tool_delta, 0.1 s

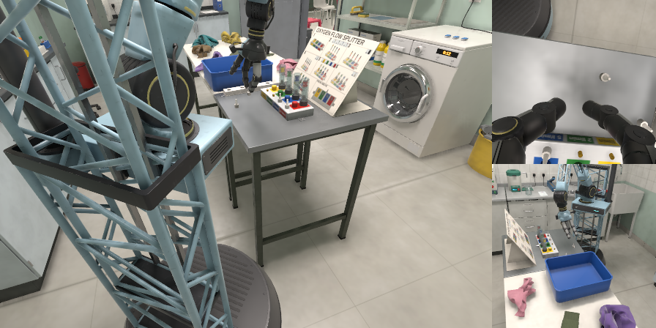R -7 369 1042, -18 98 -1, -40 -6 91, 21, tips 0 -23 176, 30 124 158, 0 21 178, -30 124 158. Base. Camera 1290, -3 60 80, 100 5 0

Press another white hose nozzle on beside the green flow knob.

R523546522499501502499t500500500i500502498m500501500r500500500 B500500500
